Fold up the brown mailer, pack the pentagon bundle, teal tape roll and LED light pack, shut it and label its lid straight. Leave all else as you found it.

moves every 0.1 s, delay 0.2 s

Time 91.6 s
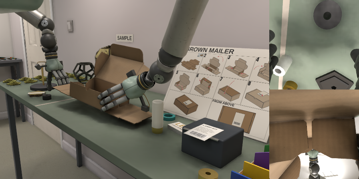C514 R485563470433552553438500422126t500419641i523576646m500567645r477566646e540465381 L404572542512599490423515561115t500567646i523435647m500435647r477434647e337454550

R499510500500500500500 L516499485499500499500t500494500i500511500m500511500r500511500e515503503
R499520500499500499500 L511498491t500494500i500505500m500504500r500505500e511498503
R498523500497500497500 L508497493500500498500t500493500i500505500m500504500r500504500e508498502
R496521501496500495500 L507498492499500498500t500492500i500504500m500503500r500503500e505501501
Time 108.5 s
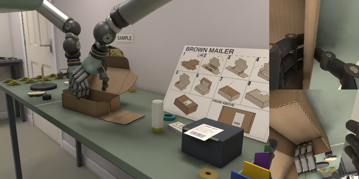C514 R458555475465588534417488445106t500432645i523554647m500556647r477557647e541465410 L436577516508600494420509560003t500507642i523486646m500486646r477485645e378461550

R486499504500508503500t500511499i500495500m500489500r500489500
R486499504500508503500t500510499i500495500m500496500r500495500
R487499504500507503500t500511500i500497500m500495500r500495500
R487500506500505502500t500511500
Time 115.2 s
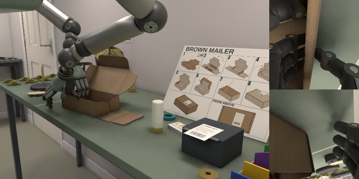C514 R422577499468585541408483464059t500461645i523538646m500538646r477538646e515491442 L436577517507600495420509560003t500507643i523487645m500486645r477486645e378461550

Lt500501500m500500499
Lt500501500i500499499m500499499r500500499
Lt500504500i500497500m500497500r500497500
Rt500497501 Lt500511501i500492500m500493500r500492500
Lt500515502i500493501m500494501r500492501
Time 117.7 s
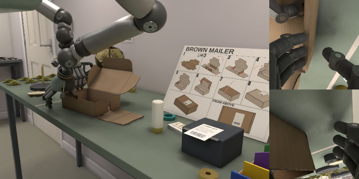C514 R422577499468585541408483464060t500460645i523538646m500538646r477538646e515492443 L433565517515598489422519560024t500522645i523480645m500481645r477480645e365455553

Lm500497503
Li500497503m500497503r500498502
Li500497503m500497503r500498502
Rt500498501 Lm500496503
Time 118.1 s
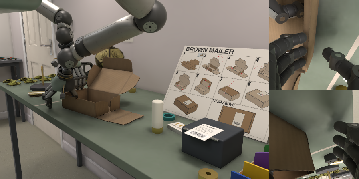C514 R422577499468585541408483464060t500460645i523538646m500538646r477538646e515492443 L432565517516598488422519560024t500522645i523480646m500480645r477480646e365455553

Lr500498502
Li500496503
R502505498t500494501i500504500m500504500r500504500 Li500496502
R505501496t500490501i500507500m500508500r500507500
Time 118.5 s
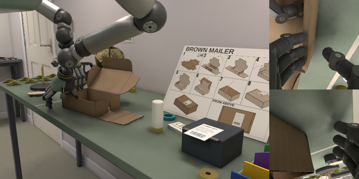C514 R422577499468585541408483464060t500460644i523538646m500538646r477538646e515492443 L432565517516598488422520560024t500522645i523480646m500480646r477479647e365455553

R509496492t500484500i500510500m500511500r500511500 Lm500496502r500498501
R514489490t500480499i500511500m500512500r500512500
R517481487t500483499i500512500m500512500r500512500
R521475484t500490500i500512500m500512500r500512500
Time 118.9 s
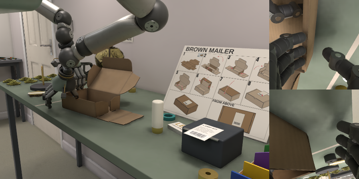C514 R423576497467586540409482464073t500454645i523544646m500544647r477544647e517491441 L432565517516598488422520560025t500522645i523479647m500479647r477479647e365455553

R522470484t500492500i500512500m500512500r500512500
R520466485t500492500i500512500m500511500r500512500e522474487
R521468485498503500500t500492500i500512500m500511500r500512500e519473490 L498507499r500499501
R526477484495508499500t500491501i500509501m500511500r500509500 L498500498503499503500
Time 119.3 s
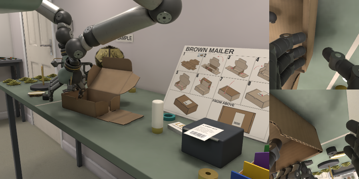C514 R432566491466585540409481464103t500438645i523558647m500558647r477558647e526484434 L432565517516598488422520560025t500522645i523479647m500479647r477479647e365455553

R532487481491515497500t500491499i500511498m500511498r500511498 L499493495503499504500
R539494477488521496500t500488496i500511496m500511496r500511496 L500486491504500505500i500499501r500501500
R543498475486523495500t500487494i500512494m500511494r500512494 L502486487505500506500i500502499m500501499r500501499
R545500474485524495500e507479500 L504494482506500508500m500503498r500502499
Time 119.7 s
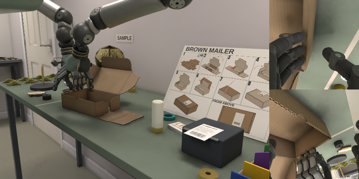C514 R444555484473589537405480477126t500428645i523572647m500573646r477572646e533474429 L432564517513599490421516559028t500522645i523476648m500476648r477477648e367454553

R545501475485525495500e507479500 L504506483506500507500r500501499
R545502475485525495500e506483497 L502517491504500505500i500501499
R544502475484525495500e507486494 L500523497
R544502476484525495500e508479495 L500523499501500501500
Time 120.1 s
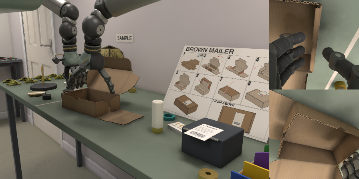C514 R464555473490597524402486516126t500416640i523583641m500583641r477583641e537465427 L433562511503600498420504560026t500522645i523478647m500479647r477479647e381452551

R541501478486523495500e506476497 L499516499501500501500
R533501482489519496500e504482497 L499507499
R522501487492512497500e503488499
R509500494496505499500e501493501
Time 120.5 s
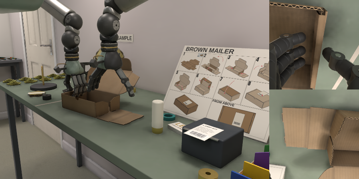C514 R483555462502600504414500552126t500415639i523583641m500584640r477584641e540457424 L434571511500600500420500560025t500522645i523479647m500479647r477479647e386458549

R501500498
hold
hold
hold
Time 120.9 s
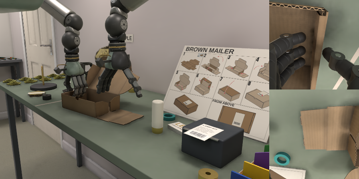C514 R490556459504600497421505561126t500415639i523583641m500584640r477584641e541453423 L434571510500600500420500560025t500522645i523479647m500479647r477479647e386458549

hold
R498500500
hold
hold
hold
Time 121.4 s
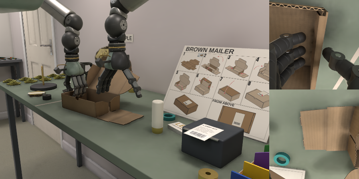C514 R489556459504600497421505561126t500415639i523583641m500584640r477584641e541454423 L434571510500600500420500560025t500522645i523479647m500479647r477479647e386459549

Rt500505503i500498502m500498502r500498502 Lt500497500i500504500m500503500r500504500
Rt500506504i500494504m500495504r500494504 Lt500496500i500505500m500505500r500505500
Rm500491506r500491506 Li500505500r500505500
Rt500505503i500494503m500494503r500494503 Lt500496500i500505500m500505500r500505500
Rt500505503i500495503m500494503r500495503 Lt500496500i500505500m500505500r500505500
Rt500502501i500499501m500497501r500498501 Lt500496500i500505500m500505500r500505500
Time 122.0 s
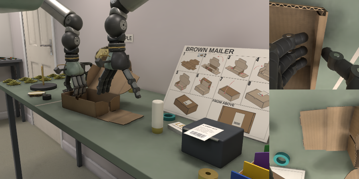C514 R489556459504600497421505561126t500419642i523579644m500580644r477579644e541454424 L434571510500600500420500560019t500519645i523483647m500483647r477483647e386459549

Rt500509504i500495502m500494503r500494503 Lt500496500i500505500m500505500r500505500
Rt500501501i500498501m500499501r500499501 Lt500496500i500505500m500505500r500505500
Rt500504502i500496502m500498501r500497502 Lt500496500i500505500m500505500r500505500
Rt500499499i500501500m500501499r500501499 Lt500501500i500505500m500505500r500501500
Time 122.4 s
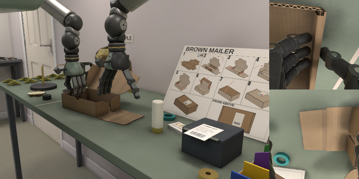C514 R489556459504600497421505561126t500423644i523576646m500574646r477574646e541454424 L433571510500600500420500560010t500516645i523488647m500488647r477488647e386459549

Ri500501500 Lt500495499i500503499m500503499r500503499
Ri500501499 Lt500485493i500507496m500507496r500508496
Rm500501500 Lt500476487i500511494m500511494r500512494
R499499500 Lt500474486i500512494m500512494r500513494
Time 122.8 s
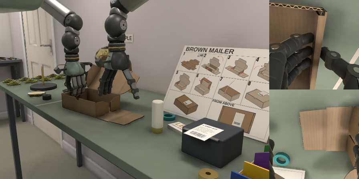C514 R489556459504600497421505561126t500425645i523574647m500573647r477573647e541454424 L434571510500600500420500560006t500516645i523492647m500491647r477490647e386458549

Lm500513494r500513494
Lt500476487
L500499500i500512494
hold
R508497502500501500500 L499500499
R522493505 L499501499
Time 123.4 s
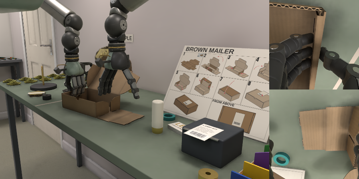C514 R489556459504600497421505561126t500424645i523574646m500574647r477574646e541454424 L434571510500600500420500560003t500513644i523492646m500492646r477491646e385459549

R536490504502501502500 L499502499
R545490498503501504500
R549493489504499505500 L499502500500500499500
R547496480504498506500 L498503501498500498500
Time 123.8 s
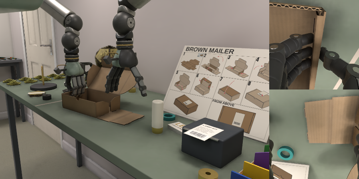C514 R498553461503600498421503562126t500424645i523574646m500574647r477574646e543451415 L434572510500600500420500560003t500513644i523492646m500492646r477491646e386459549

R542504476504497505500 L495503503496500496500
R535516478504497504500e495500460 L493503505495500493500
R522527486 L492503506494500492500
R508533495 L492503507493500492500
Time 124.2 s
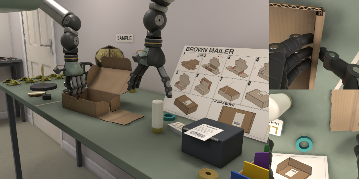C514 R519552454494600504420493560126t500424645i523574646m500574647r477574646e544448389 L433572510504600497420505560003t500513644i523492646m500492646r477491646e381459550

R499528499500500500500 L492504506493500492500e468501503
R498513500 L493504506494500492500
L494504505495500494500
L495503503496500495500
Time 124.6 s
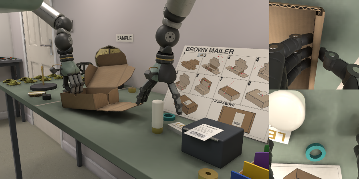C514 R525565450491599505419490558126t500424645i523574646m500574647r477574646e543451386 L431572512516598488422520559003t500512644i523491646m500491646r477491646e366459552

L496503503497500497500
hold
hold
hold
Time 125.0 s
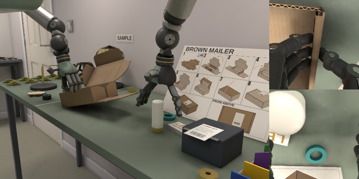C514 R525566450492599506419490558126t500424645i523574646m500574647r477574646e543451386 L430572513524595481424530558003t500512644i523491646m500491646r477491646e358460552

hold
hold
R499498500
hold
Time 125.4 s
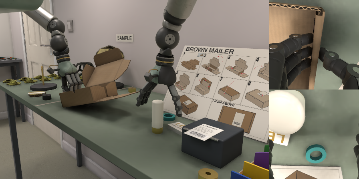C514 R525566450492599506419490558126t500424645i523574646m500574647r477574646e543451386 L430572513524595481424530558003t500512644i523491646m500491646r477491646e357460552

hold
hold
R489500508500500501500t500504500i500495500m500497500r500496500
R480501516501500502500t500508500i500492500m500493500r500493500 L498503501501499501500
R481500515t500511500i500490500m500490500r500490500 L499503499503499504500
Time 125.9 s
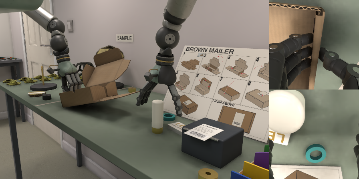C514 R525566450492599506419490558126t500424645i523574646m500574647r477574646e543451386 L430572513524595481424530558003t500512644i523491646m500491646r477491646e357460552

R487499509t500511500i500490500m500490500r500489500 L501503498506500508500
R491499506501500501500t500509500i500489500m500490500r500489500 L504502496508500511500
R492499506t500508500i500489500m500489500r500490500 L505502494509500511500
R490498507502500502500t500506500i500488500m500489500r500490500 L505503494508500509500
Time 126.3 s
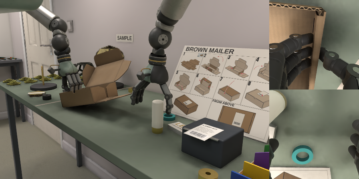C514 R518566456490599506420488558111t500435645i523563647m500564647r477562647e544453391 L431572513519597485423524559003t500513644i523492646m500491646r477491646e363459552

R487497509503500504500t500506500i500495500m500490500r500496500 L505503495506500507500
R485495511503500505500t500507499i500495500m500496499r500496499e501498504 L502503496503499505500
R484494512504500505500t500508499m500497499
R481493512505500506500t500503501i500495501m500498500r500497500 L499503499
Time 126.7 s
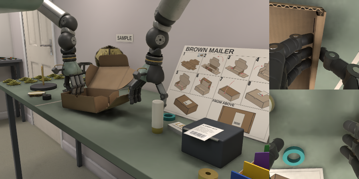C514 R514565459486599509420483558091t500442645i523551646m500551647r477550647e544454393 L433572511506600496421507561003t500513644i523492646m500492646r477491646e378459551

R479493510505501507500t500513501i500490500m500490500r500492500
R478494511506501508500t500523499i500486500m500486500r500488500
R477495512507501508500t500520499i500490500m500490500r500492500 L499503499501500501500
R476498512506501507500t500495499i500507500m500506500r500509500
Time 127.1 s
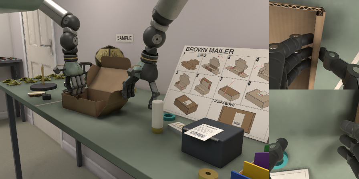C514 R506563464477596516423472557080t500449646i523546647m500547647r477545647e544454393 L433572511504600497420505560003t500513644i523492646m500492646r477491646e381459550

R475500513505501507500r500515500 L499503499501500501500
R475501514505501507500m500510500r500516499
R478501512505501506500r500511499 L499503499500500501500
R486500507r500507499 L499503499500500501500
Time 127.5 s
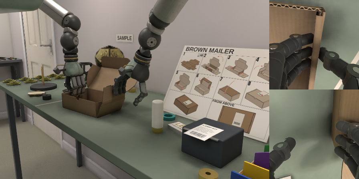C514 R496562470467591525428459555068t500458645i523544647m500544647r477544647e543456392 L434572511503600498420503560003t500513644i523492646m500492646r477491646e382459550

R494499502t500498500
hold
Rr500501500
hold
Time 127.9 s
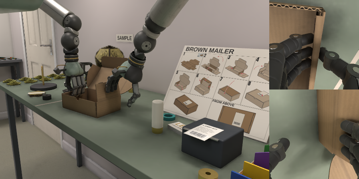C514 R490562473462588529430452554079t500451645i523548647m500548647r477552646e543459394 L434572511502600499420502560003t500513644i523492646m500492646r477491646e383459549

Rr500499500
R496500502501500500500t500503500i500497500m500497500r500497500e500500505
R491501506501501501500t500504500i500495500m500495500r500494500e500502509 L499503499500500501500
R487502508r500494501e500504511 L499503499501500501500
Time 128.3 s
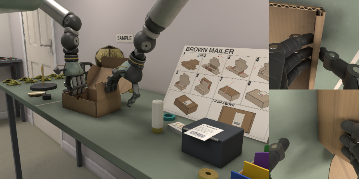C514 R490562473462588529430452554080t500451645i523548647m500548647r477552646e543459393 L434572511502600499420502560003t500513644i523492646m500492646r477491646e383459549

R486502509501502501500i500495500m500495500r500494501e499506512 L500503499501500501500
R487502510500501500500i500495500m500495500r500494501
R487502513499500498500t500502500i500495500m500495500r500495500 L499503499500500501500
R487501516498500497500t500502500i500495500m500495500r500495500
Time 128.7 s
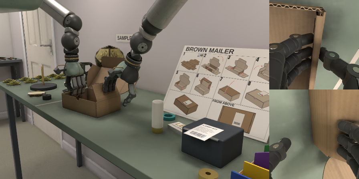C514 R485563476461587531432450554071t500454645i523543647m500543647r477544646e543460397 L434572511501600500420501561003t500513644i523492646m500492646r477491646e385459549

R488501516497500497500t500504500i500495500m500495500r500495500
R489502515496500496500t500505500i500495500m500495500r500495500
R489503515494500493500t500505500i500495500m500495500r500495500
R489505513491500489500t500505500i500495500m500495500r500495500
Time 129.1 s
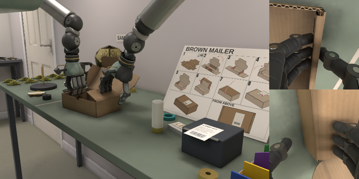C514 R481564482464589529431453556063t500456645i523536646m500536646r477537646e542462406 L434572511500600500420500561003t500513644i523492646m500492646r477491646e385459549

R490508510488500485500t500505500i500495500m500495500r500495500
R492511507486500482500t500505500i500496500m500495500r500495500e476500569
R495514503485500480500t500505500i500495500m500495500r500496500e468500571
R498514501485499480500t500505500i500496500m500495500r500496500
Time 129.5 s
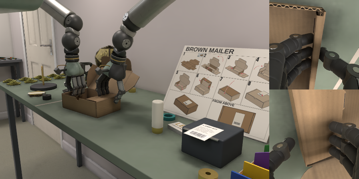C514 R476566487477596517425472560052t500461645i523530646m500531646r477531646e538463425 L434572511500600500420500561003t500513644i523492646m500492646r477491646e385459549

R500513499485499482500t500505500i500501500m500501500r500501500
R502511498487500484500t500505500m500502500e462504546
R506510495490500487500t500505499e470501533
R506507494494500492500t500505499e483501517
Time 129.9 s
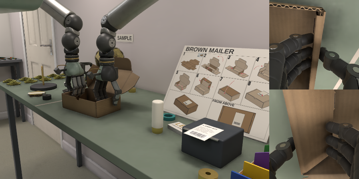C514 R476572488505600495422506562042t500466645i523526646m500526646r477527646e524464452 L434572511500600500421500561003t500513644i523492646m500492646r477491646e385459549

R504503496499500499500t500505500e499500501
R503501497503500503500t500504500
R502500497505500506500t500504500
R502499497506500507500t500504500 Lt500477488i500512496m500514494r500514494
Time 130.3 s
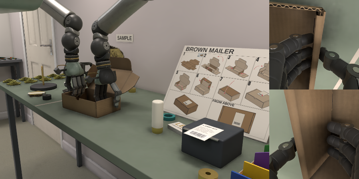C514 R478575486516598487424521561039t500471644i523528646m500528646r477529646e516465460 L434572511500600500421500561003t500513644i523492646m500492646r477491646e385459549

R502498497507500508500t500504500
R502498497507500509500t500504500i500500501m500500501
R503499497507500509500t500504500i500500501m500499500r500500501
R503499497507500509500t500504500i500499500m500499500
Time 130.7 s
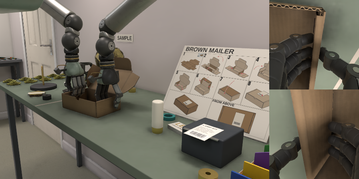C514 R479575486506600495422508562037t500475645i523530646m500530647r477530646e524464452 L434572511500600500421500561003t500513644i523492646m500492646r477491646e385459549

R502499497507500508500t500504500i500499499
R501499497505500506500t500504500r500499499
R501500498t500504500r500499499
Rt500504500m500499499
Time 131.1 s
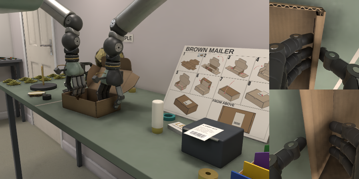C514 R479574485493600505422492562034t500479645i523531647m500531647r477531647e532464439 L434572511500600500421500561003t500513644i523492646m500492646r477491646e385459549

Rt500504501i500499500 L499503499
Rt500504501
Rt500504500
Rt500504498i500497499m500497499r500497499
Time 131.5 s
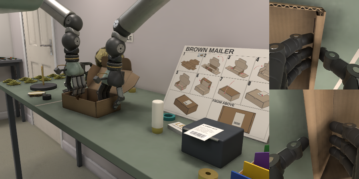C514 R480575485491599507422489562030t500484645i523531647m500531647r477531647e533464437 L434572511500600500421500561003t500513644i523492646m500492646r477491646e385459549

R498500500498500498500t500513493i500491498m500491498r500491498
R496501502494500493500t500522488i500486497m500486497r500486497
R495501503491500489500t500523488i500485497m500486497r500486497
R493500505491500488500t500522489m500489498r500488498
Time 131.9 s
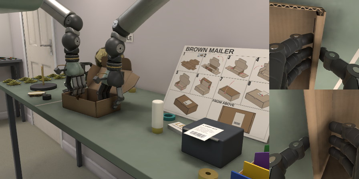C514 R480575484494600504422492563024t500487644i523529646m500529646r477529646e533464438 L434572511500600500421500561003t500513644i523492646m500492646r477491646e385459549

R494499504494500491500t500522489e477498532
R495499503497500496500r500491498e487498517
R497499502500500500500t500524487i500493499m500493499r500493499
R498499500503500503500t500525486
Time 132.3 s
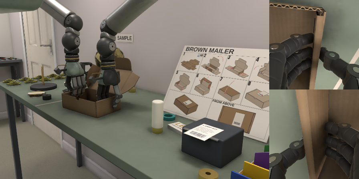C514 R479575485508599493423510562018t500487644i523523645m500523645r477523645e524464452 L434572511500600500421500561003t500513644i523492646m500492646r477491646e386459549

R498499500505500505500
R499498500505500506500
R499498500505500507500
R498498500506500508500i500491498m500492498r500491498
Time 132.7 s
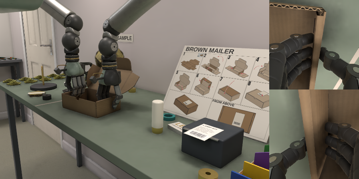C514 R480575485503600498422504563018t500488644i523524646m500524646r477524646e526464449 L434572511500600500420500561003t500513644i523492646m500492646r477492646e385459549

R498498500506500507500t500521488i500491497m500491498r500491497
R497498501505500505500
R497499501503500503500
R496499502t500519490
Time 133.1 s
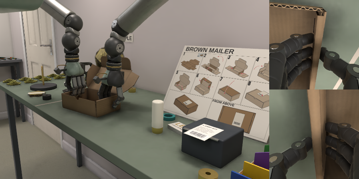C514 R480575484493600505422491562015t500491642i523524646m500524646r477524646e532464439 L433572511500600500420500561003t500513644i523492646m500492646r477492646e385459549

R495499502501500501500
Rr500492498
hold
Rt500517491
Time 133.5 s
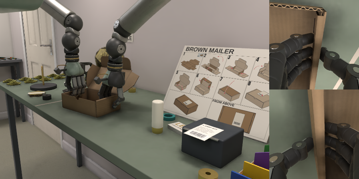C514 R480575484492599507423489562012t500493642i523522645m500522646r477522645e533464437 L433572511500600500420500561003t500513644i523492646m500492646r477492646e385459549

hold
Rm500493498
hold
hold
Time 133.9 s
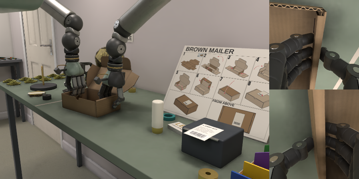C514 R480575484492599507423489562011t500493642i523522645m500522645r477522645e533464437 L433572511500600500421500561003t500513644i523492646m500492646r477492646e385459549

hold
hold
R496498502503500504500
R497497501505500507500
